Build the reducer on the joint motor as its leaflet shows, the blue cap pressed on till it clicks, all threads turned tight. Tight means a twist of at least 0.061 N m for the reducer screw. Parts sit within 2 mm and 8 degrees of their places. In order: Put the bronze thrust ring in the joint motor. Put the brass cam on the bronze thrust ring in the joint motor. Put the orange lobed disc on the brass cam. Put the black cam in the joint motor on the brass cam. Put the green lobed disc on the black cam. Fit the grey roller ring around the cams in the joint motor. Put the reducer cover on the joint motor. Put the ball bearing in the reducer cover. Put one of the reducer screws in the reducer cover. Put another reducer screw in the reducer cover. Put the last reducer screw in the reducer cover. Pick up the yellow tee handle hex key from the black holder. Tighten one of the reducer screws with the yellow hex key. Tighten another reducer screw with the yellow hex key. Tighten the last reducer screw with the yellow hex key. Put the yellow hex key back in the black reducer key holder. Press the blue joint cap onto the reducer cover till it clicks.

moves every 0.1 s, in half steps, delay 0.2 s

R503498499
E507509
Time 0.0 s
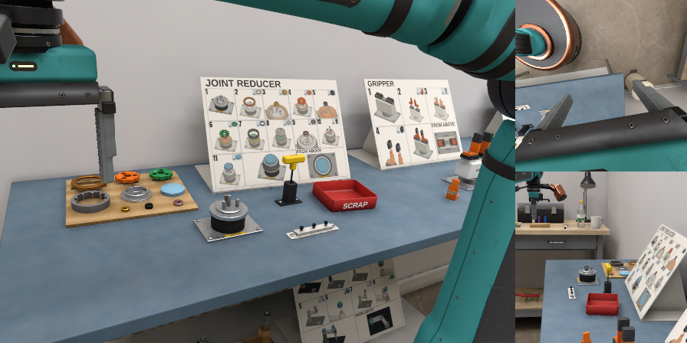C522 R452543332500600500415500447110

E523533
E547566
E570599
E588623
E596633
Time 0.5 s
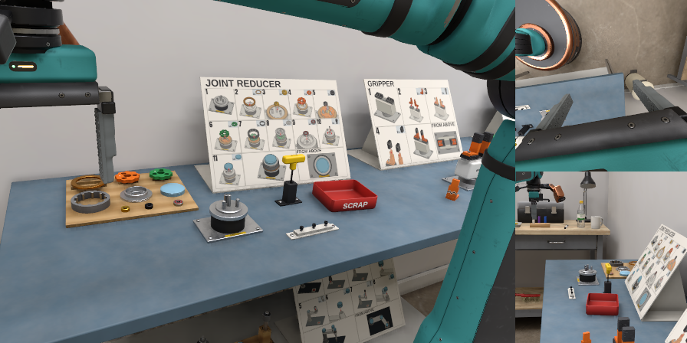C522 R452543332500600500415500447110

E592629
E579610
E556578
hold
hold
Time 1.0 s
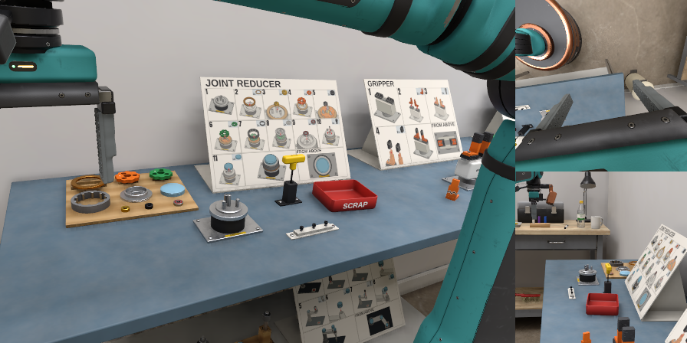C522 R452543332500600500415500447110

hold
hold
hold
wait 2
R505500515502498501480
R504504535505498503500
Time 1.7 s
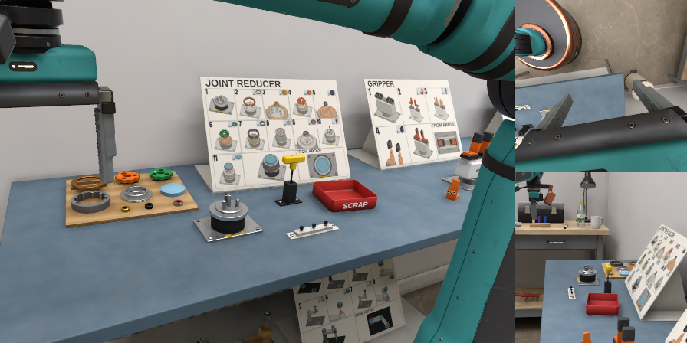C522 R452543332500600500415500447110

R504512564510494506500
R505518589515492510500
R506524613519488515500
R506524629522486517500
R505526640525484520500
